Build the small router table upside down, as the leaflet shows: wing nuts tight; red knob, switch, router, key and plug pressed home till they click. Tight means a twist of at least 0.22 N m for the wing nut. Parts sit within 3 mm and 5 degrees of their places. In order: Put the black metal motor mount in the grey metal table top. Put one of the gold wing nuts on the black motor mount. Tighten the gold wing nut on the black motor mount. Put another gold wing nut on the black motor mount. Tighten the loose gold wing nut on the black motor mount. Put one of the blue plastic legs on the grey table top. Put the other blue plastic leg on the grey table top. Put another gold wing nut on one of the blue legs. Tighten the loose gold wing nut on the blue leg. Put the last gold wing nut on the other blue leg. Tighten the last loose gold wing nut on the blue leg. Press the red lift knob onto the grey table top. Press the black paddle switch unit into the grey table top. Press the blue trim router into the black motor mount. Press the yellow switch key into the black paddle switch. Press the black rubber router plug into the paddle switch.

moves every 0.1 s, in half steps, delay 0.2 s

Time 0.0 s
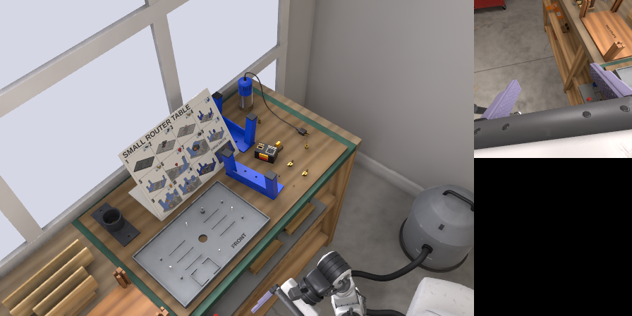C552 R509798336431558456436479574110e573850373

hold
B501501497
B505502490
B510504479
B515506469
B519507459
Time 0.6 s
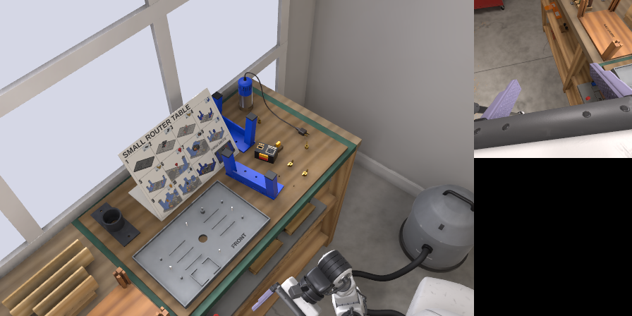C552 R509798339430558458438479576110e574850374

B523509450
B527510442
B530511436
B533512430
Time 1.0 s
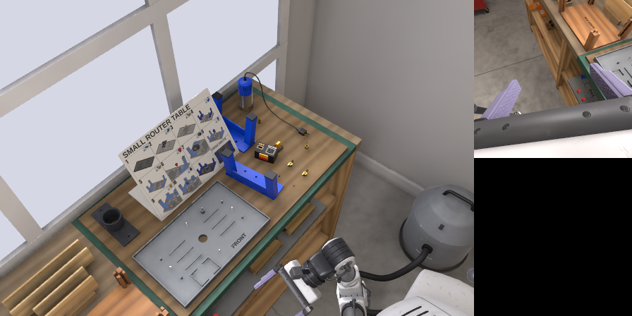C552 R510798353426558467447479582110e578850379

B535513426
B536513424
B537513423
B537512422
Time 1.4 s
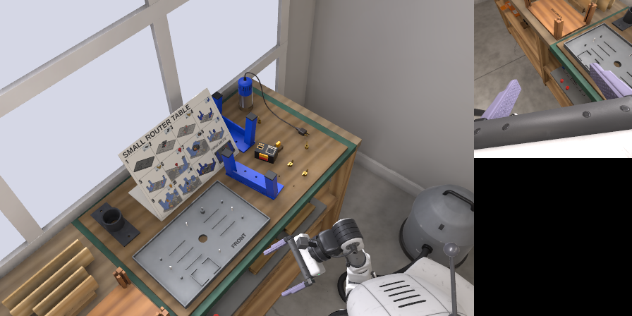C552 R515798377420558484466479592110e587850388

B536512424
B534512428
B531512433
B528510438
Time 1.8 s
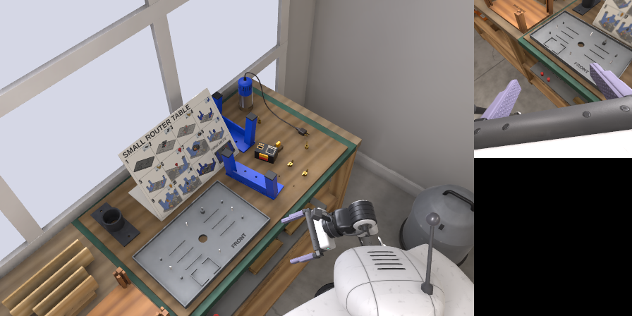C552 R526798402419558502488479597110e599850395

B525509445
B522508454
B518507463
B513505472
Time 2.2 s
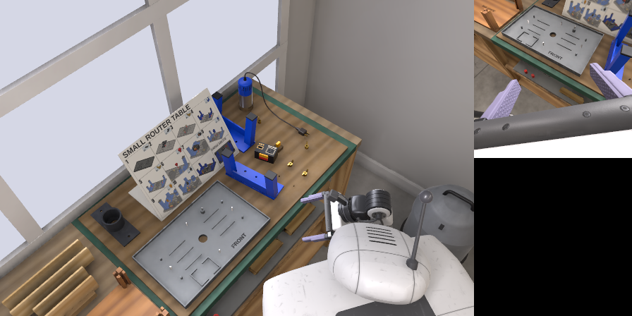C552 R540798419421558518507479598110e611850400

B507503483
B503502493
hold
hold
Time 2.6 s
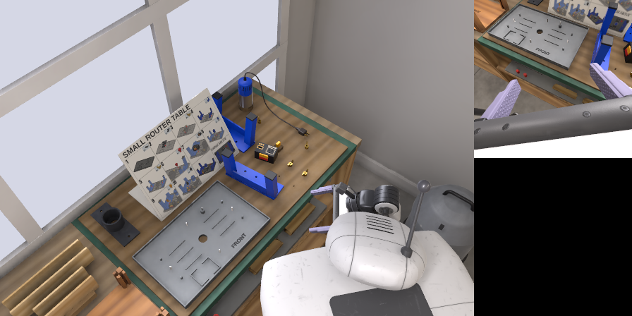C552 R545798424422558522512479597110e615850400

hold
hold
E508501
E531504
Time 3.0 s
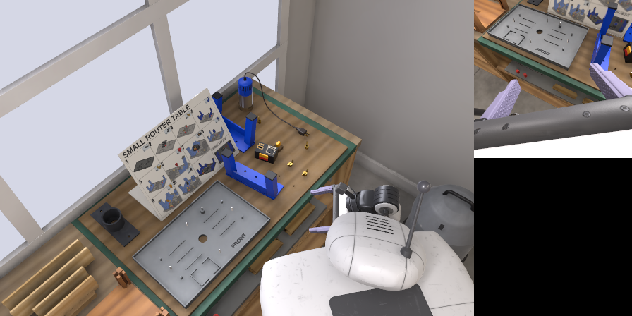C552 R545798424422558522512479597110e615850400

E564509
E597513
E619516
E624517
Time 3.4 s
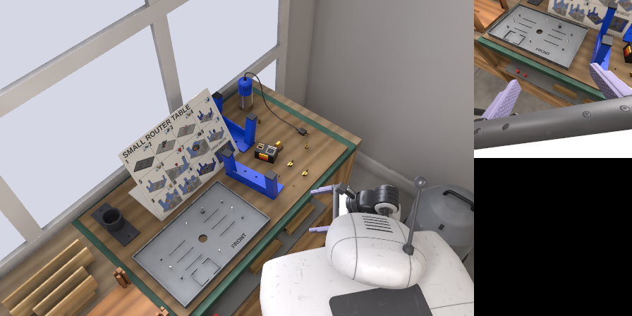C552 R545798424422558522512479597110e615850400

E612516
E583512
E548507
hold
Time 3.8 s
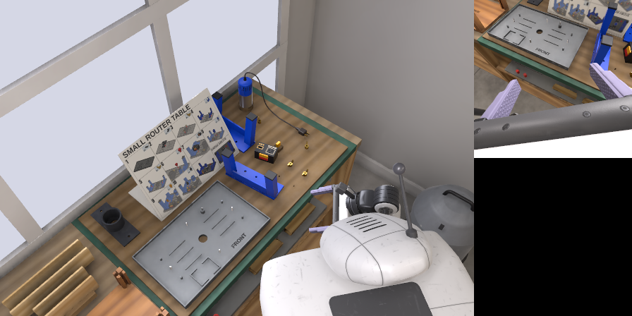C552 R545798424422558522512479597110e615850400

hold
hold
hold
hold
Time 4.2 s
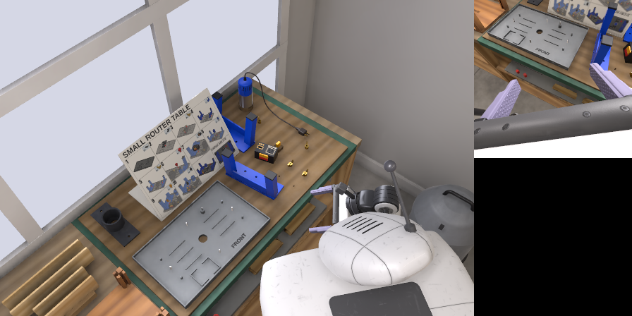C552 R545798424422558522512479597110e615850400

hold
R482494522500504491500e523460512
R462488543499508479500e551412522
R445490548500510470500e562372532
R437494544501514467490e548348541
R429498537502516465500e519342559
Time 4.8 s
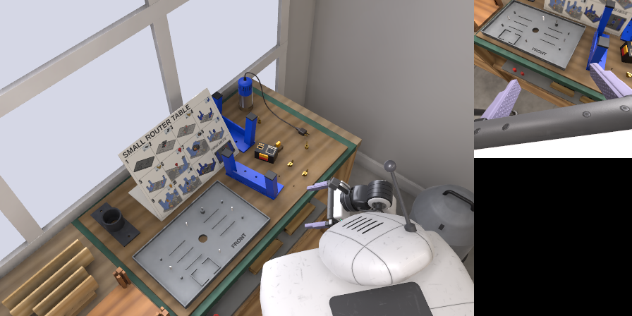C552 R539797430429566525514479597110e623834405

R422498529503516463500e485348580
R413500524504516466500
R403500522505518469500
R396500518505520473500
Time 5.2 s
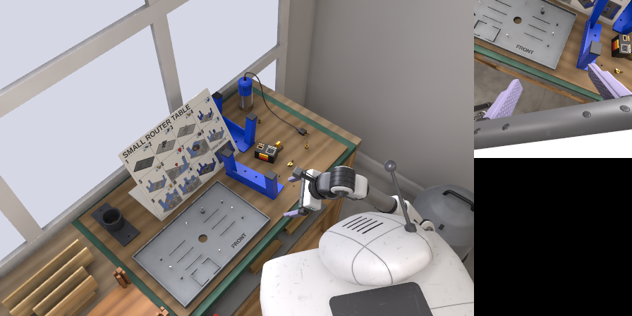C552 R524797437452581532517473595100e621801420

R392500516506520480500
R387500513502516496500e391422558
R384500510499512511500e399466551
R384502507495510518500
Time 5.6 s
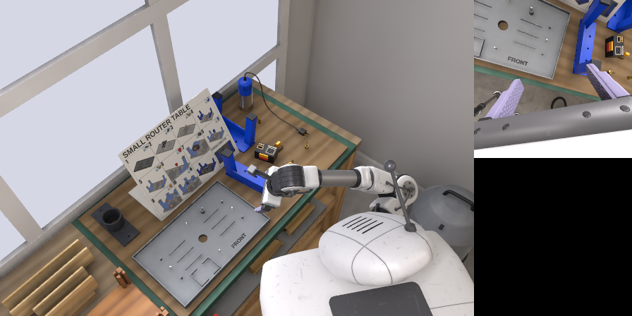C552 R505797440470587539524467591100e605779433

R382502506493510519500
R383502504493510519500
R383502504493510519500
R382504501490510519500
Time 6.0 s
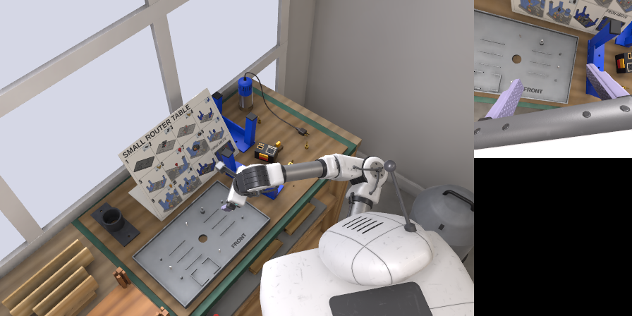C552 R478798442465585538535474590100e579772443

R382504501491510518500e407508519
R384506502489510517500e400512513
R384508502488510514500e403512508
R384510502488510514500
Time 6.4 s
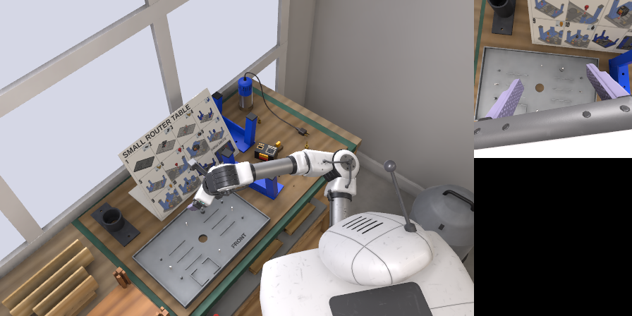C552 R453799443457583536545485588100e559773447

R384510502490510515500
R385512503491510513500
R385516503492510511500
R385520503494510511500
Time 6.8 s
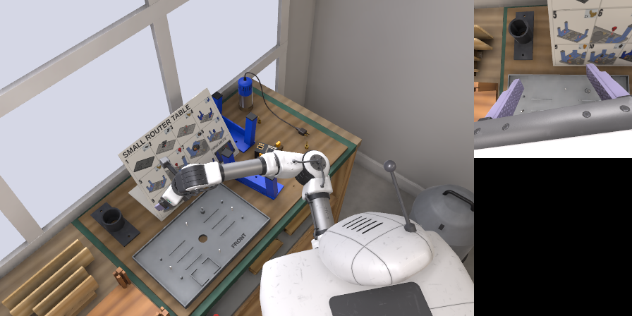C552 R428801444452582532552497585100e539775447

R387524504496512507500
R391530506498512504500
R394536508499512502500
R402546510501512498500
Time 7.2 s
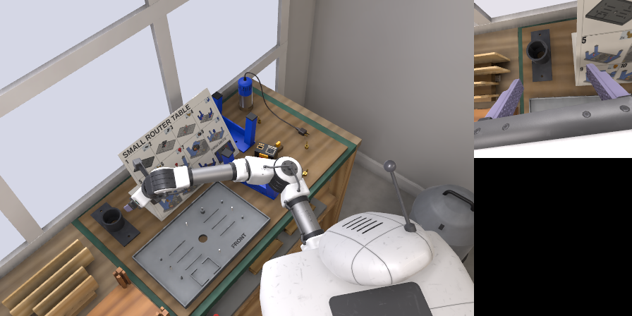C552 R407805445450580532558503582100e523777443

R411556510502512496500
R433562508502510496500
R457560505502508496500
R479548505
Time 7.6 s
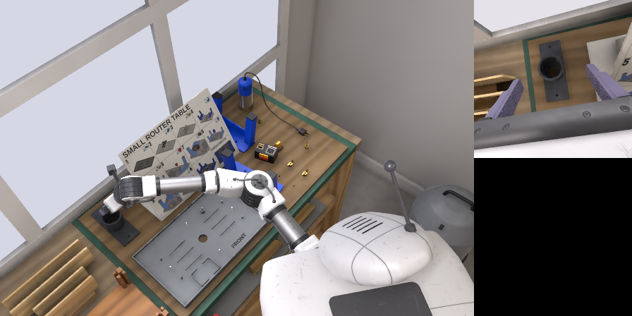C552 R386814447454581537565502576100e502780432

R493532501
R500516500
hold
hold
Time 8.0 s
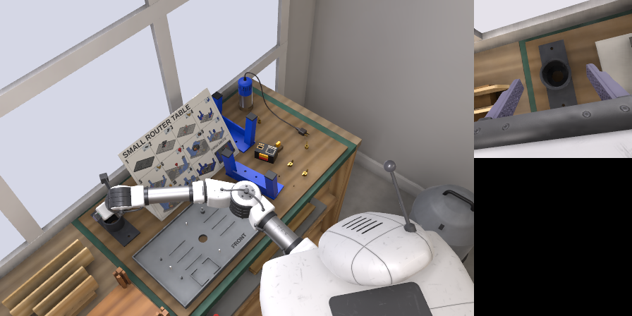C552 R381824448457581539567500574100e496785428

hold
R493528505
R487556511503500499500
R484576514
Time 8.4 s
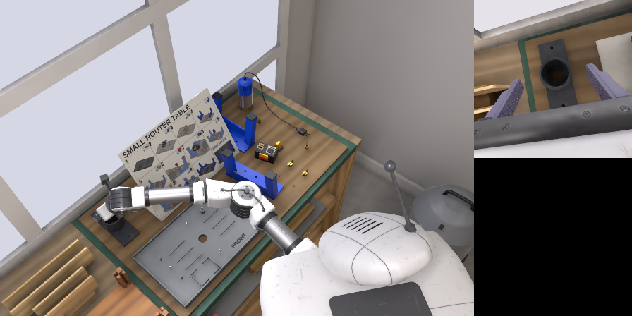C552 R381825448457581539567500574100e496785428

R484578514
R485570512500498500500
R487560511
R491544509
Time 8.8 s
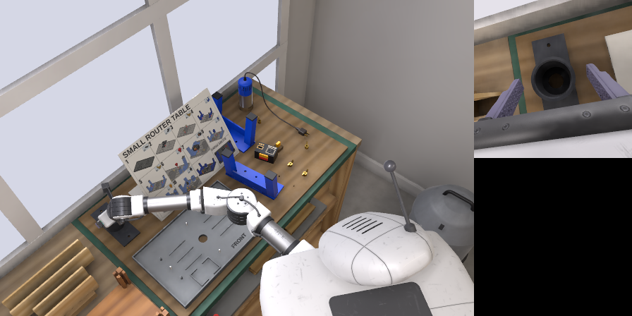C552 R377841450457581540567499574100e493792427

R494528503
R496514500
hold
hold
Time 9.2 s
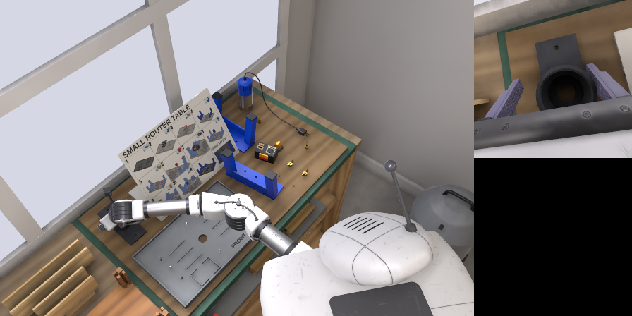C552 R376849453457581540567499575101e491797425

R497500494
R497496492
R501476489
R506452485
R510432485
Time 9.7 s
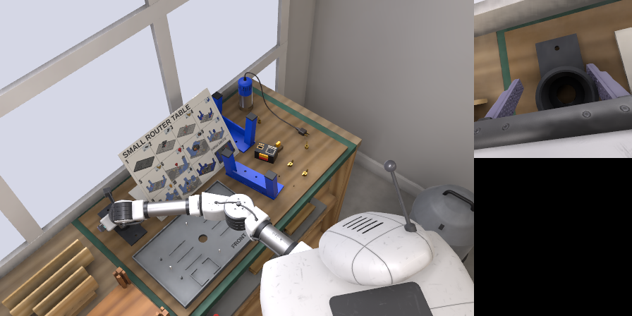C552 R376848452457581539566499575100e491797426

R516426486
R527424492
R535434498
R532470503
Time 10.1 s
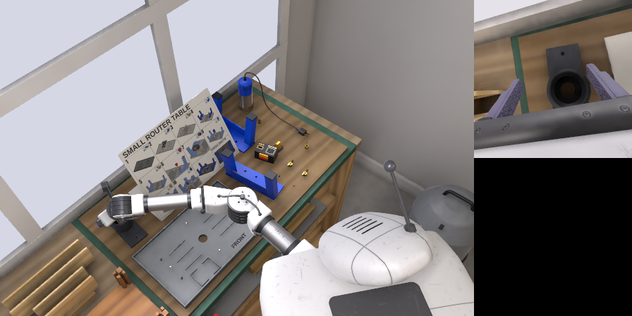C552 R379833449456581539566499575100e495789428

R521512502
R511530501
R504524502
R500512500
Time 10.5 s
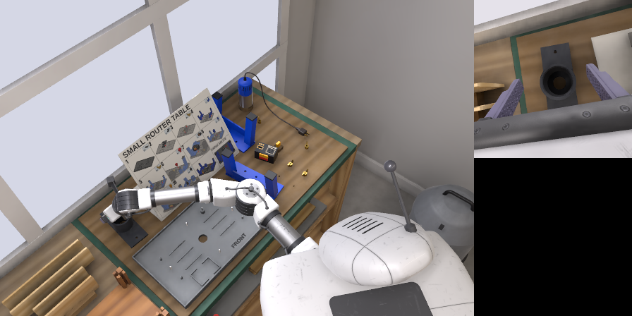C552 R384831450457581539566499575100e499787432

hold
hold
R500500500
R500506500
R499530502500504500500
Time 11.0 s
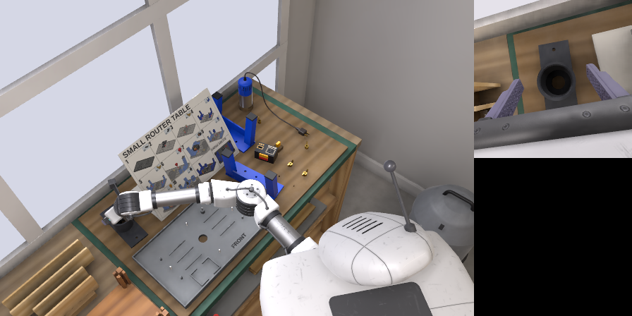C552 R385833450457581539566499575100e500789432

R500554504500510500500
R497564505499508497500
R496560507499506497500
R495544504
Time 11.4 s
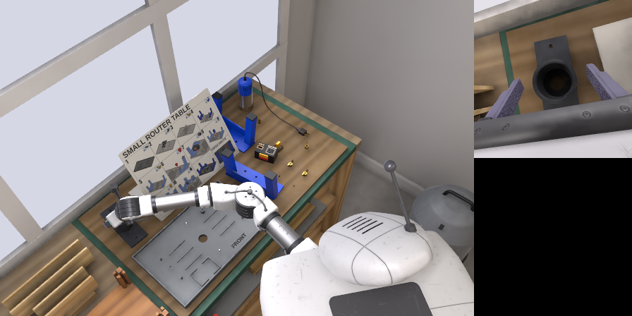C552 R384843450459582541570499572100e498793431

R496528503
R498512504
R499504502
hold
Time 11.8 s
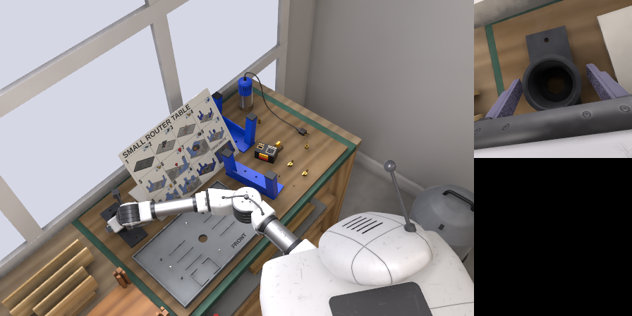C552 R384849451460582541571499571100e497796430

hold
R500500500500500500460
R500500500500500500460
R500500500500500500460
hold
R502500501500500500460
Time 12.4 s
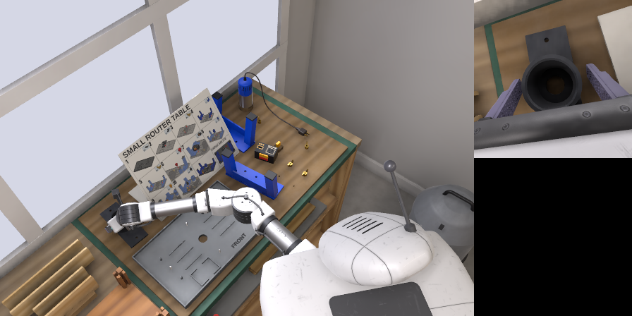C552 R384849451460582541571499571092e497797430

R502500501500500500460
R502500501500500500490
R500500500500500500490
R500500500500500500490
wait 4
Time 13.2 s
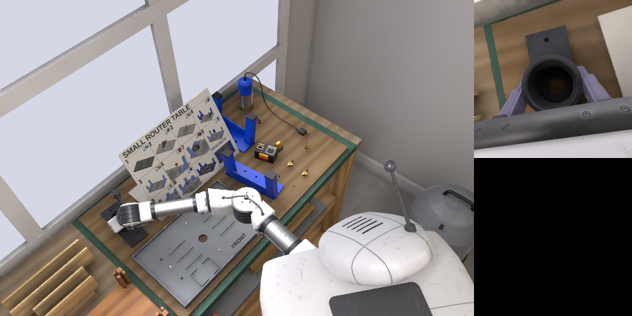C552 R384849451460582541571499571072e497797431

R501472498
R505444494
R521424473e522468514
R540422453
R557430446500498500500
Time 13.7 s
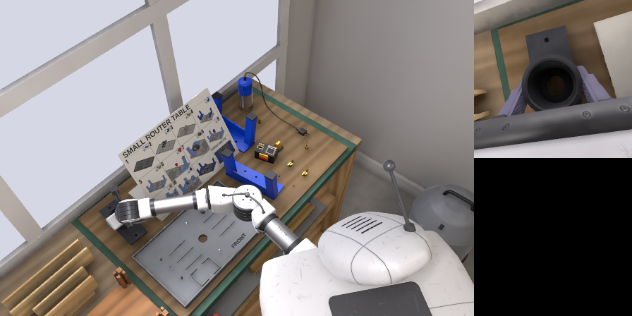C552 R385842450460582541571499571072e498794431

R573442448
R588456453500498500500
R596468462
R602484472500498500500
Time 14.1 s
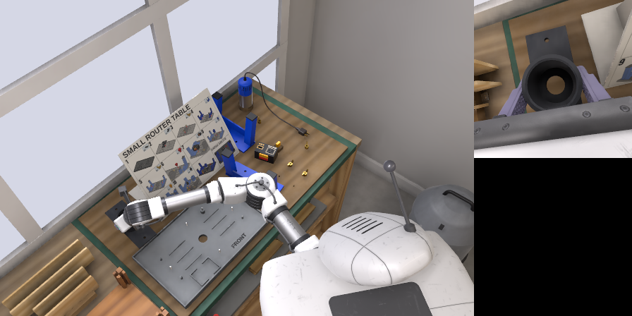C552 R401828438459582541570499572072e511785439

R607494481
R608502489500498500500
R609508494
R608512496
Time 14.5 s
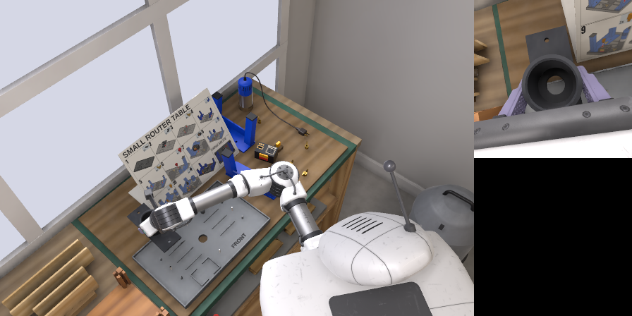C552 R420826434458581540569499572072e525783445

R608514496500498500500
R604520500
R593528503
R565538505499500497500
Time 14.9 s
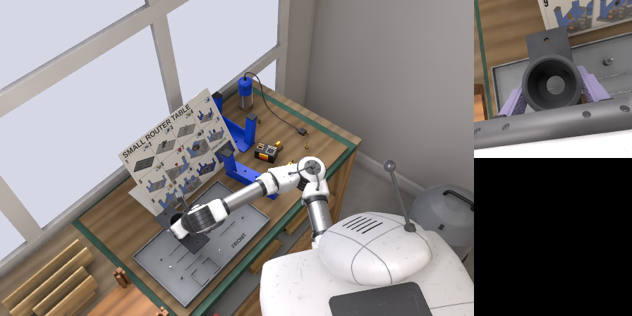C552 R443829432457581540568499573072e546784449

R538544504
R517538502
R506528501
R500514500
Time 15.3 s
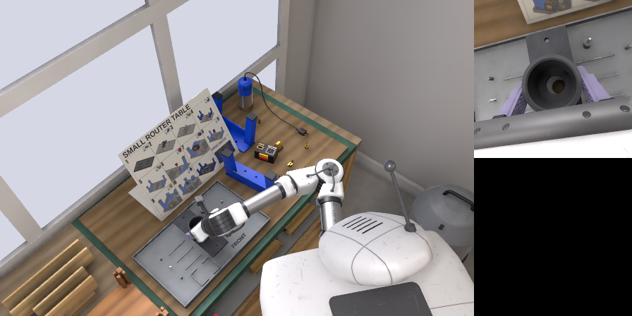C552 R455838433458582540568499574072e561789450

hold
hold
hold
R504506497499498502500
R505514498499496502500
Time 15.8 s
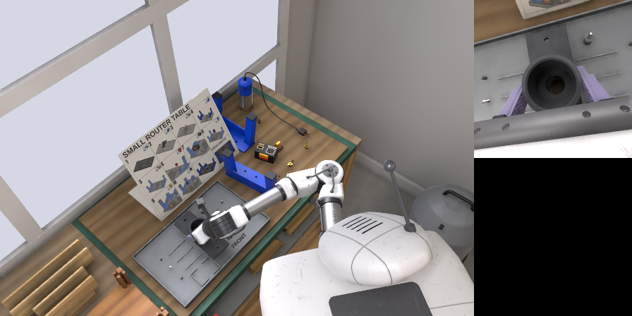C552 R455840433458582539568499574072e561790450

R505520498
R503520499
R500520500
R500516500
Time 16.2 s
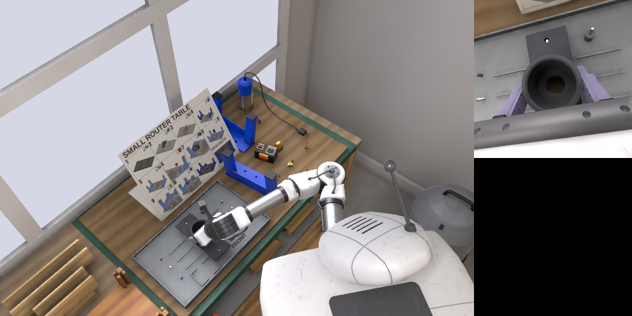C552 R456844433457582538566500575072e562793450

R500510500
hold
hold
R500502500500500500523
hold
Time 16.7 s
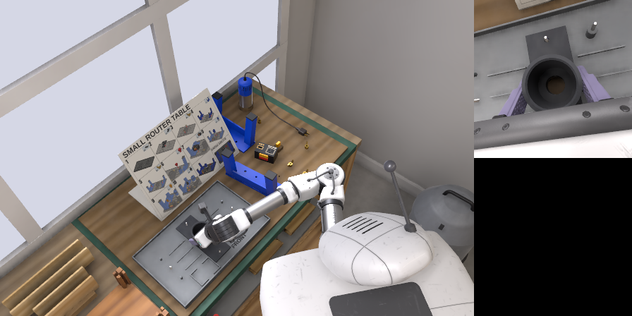C552 R456846433457582538566500575072e562794450

hold
hold
hold
hold
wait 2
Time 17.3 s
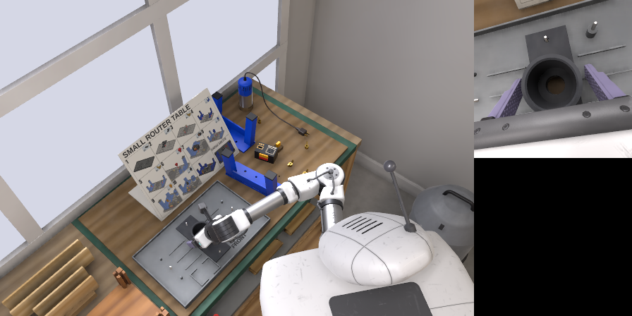C552 R456846433457582538566500575095e562795450

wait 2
R500472500
R503442499498500499500
R513424500493506501500
R527420505489512503460
R551428515487518504460
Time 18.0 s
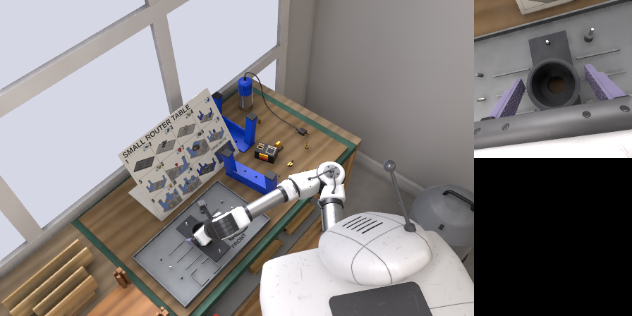C552 R456841433457582538566500575095e562791450

R573440529485524503460
R587452541485532503500
R592462548488536505500
R592468553493538505460
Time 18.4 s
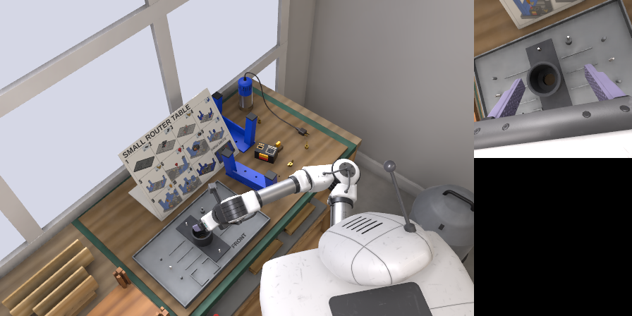C552 R469824438461585535577510563087e578786447

R593472555497540505462
R592474557497542505500
R594476558495544504500
R594480558495544506500
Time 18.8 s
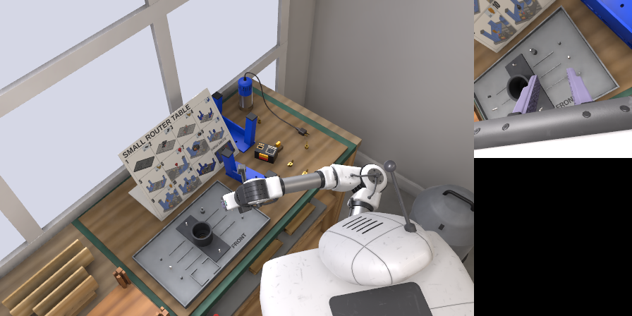C552 R489817449468585542591516537029e596786439

R594482558495546509500
R594484558497546510500
R593486560497546510500
R592492562499546511500
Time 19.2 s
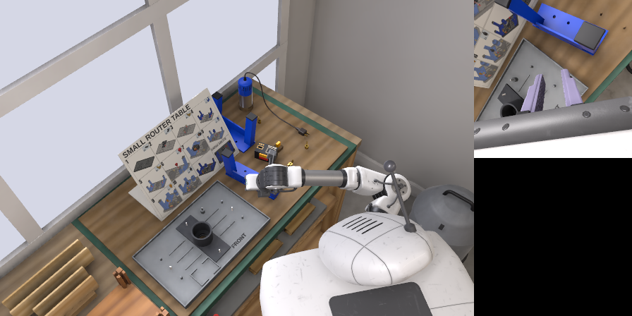C552 R506813460477585547597522509027e607787433

R591498563499544511500
R588506564496544512500
R585516567494542512500e526530475
R579530564481540510500
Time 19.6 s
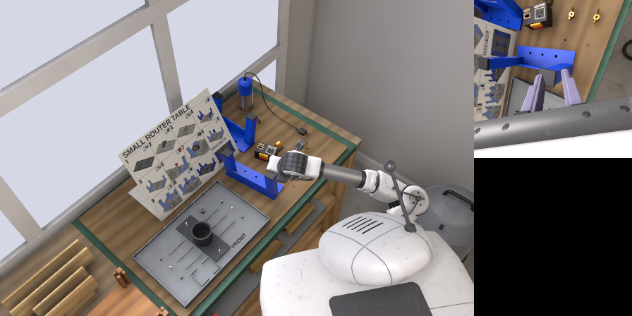C552 R529811475488585552591530472027e619790422

R572544560468538510500
R557556555460536508500
R545564548456532506500
R531574544456530502500
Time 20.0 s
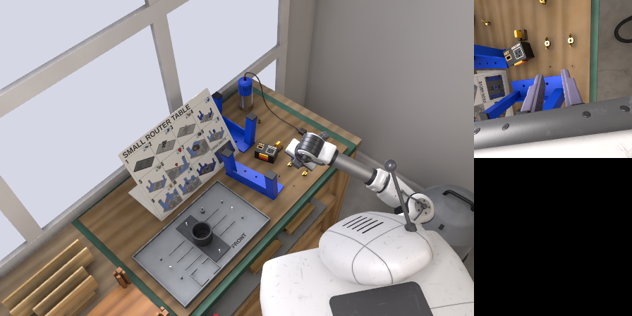C552 R545819488495592539575529441027e620795422

R523578537457528500500
R515572528465522498500
R509562518475516496500e475490521
R503544508488510498500
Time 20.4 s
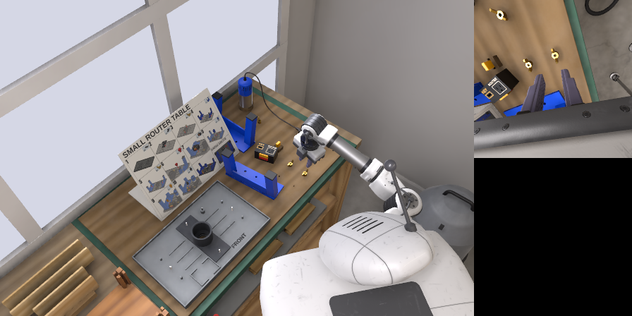C552 R551833497498599511561510422027e613798428

R501528503
R500514500
hold
R500500500
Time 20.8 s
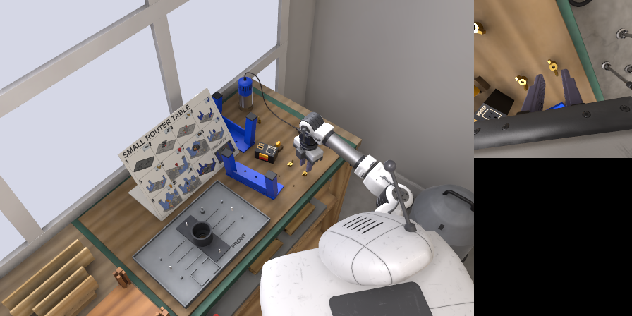C552 R552843499500600499555499416027e610798431

hold
R500502500500496500500
R500510500500480500500
R501522498500464500500
R503536499500464500500
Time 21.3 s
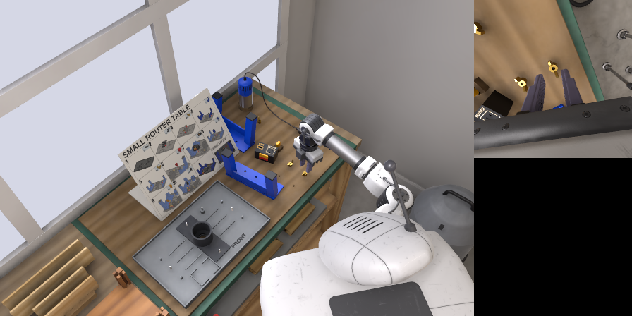C552 R553844499500600500556500417027e610798431

R503542499501474498500
R500534500
R500522500500496500473
R500512500
